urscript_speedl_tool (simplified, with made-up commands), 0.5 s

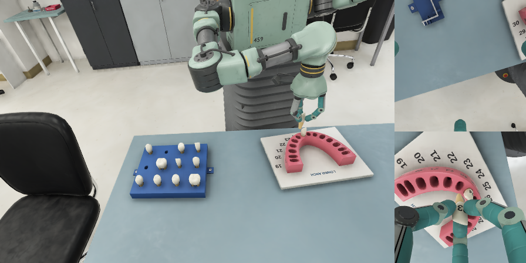R 268 488 584, 1 100 0, 84 0 54, 12, tips 0 -14 145, 12 6 146, -12 7 146. L 596 338 468, 0 100 0, -100 0 -9, 142, tips 0 82 147, 71 -41 147, -71 -41 147. Base. Camera 628, -9 65 75, 99 13 0

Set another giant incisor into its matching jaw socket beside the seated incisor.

right: speedl(in_tool([-0.001, 0.000, 0.080, -0.05, 0.00, 0.02]), a=5)
right: rq_move(255)
right: set_thumb([0.000, 0.000, 0.000])
right: set_index([0.000, 0.000, 0.000])
right: set_middle([0.000, 0.000, 0.000])
left: speedl(in_tool([0.000, 0.000, 0.000, 0.00, 0.00, 0.00]), a=5)
left: rq_move(0)
left: set_thumb([0.000, 0.000, 0.000])
left: set_index([0.000, 0.000, 0.000])
left: set_middle([0.000, 0.000, 0.000])
set_base([0.000, 0.000, 0.000])
